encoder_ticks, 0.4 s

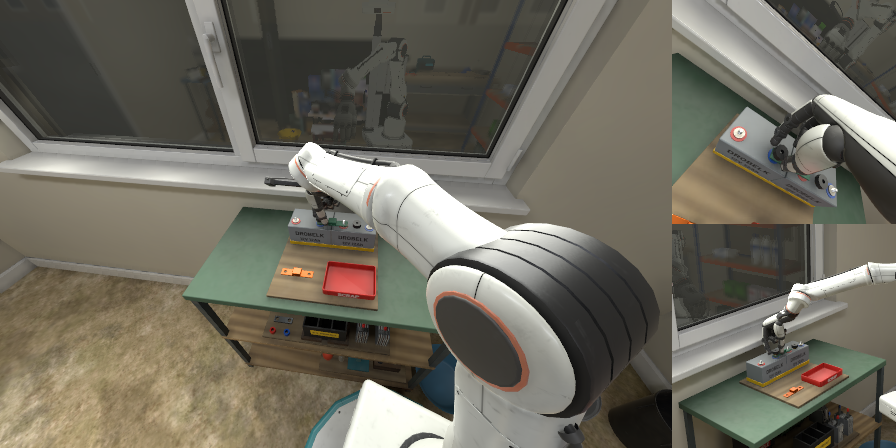R joints -51 15 93 -42 51 37, 515 477 142, 0 0 -100, 96 30 0, 1, tips 1 51 177, 40 82 179, 9 64 115, -15 57 103, -31 56 92. Torso joints 353. Camera 16 192 644, 66 30 -69, 41 -91 0
1465,2221,3104,1565,2627,2467,1,1,51,177,40,82,179,9,64,115,-15,57,103,-31,56,92,353

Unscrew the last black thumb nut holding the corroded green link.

1466,2222,3105,1566,2626,2467,17,19,41,177,23,93,179,9,64,114,-15,57,102,-31,56,92,353
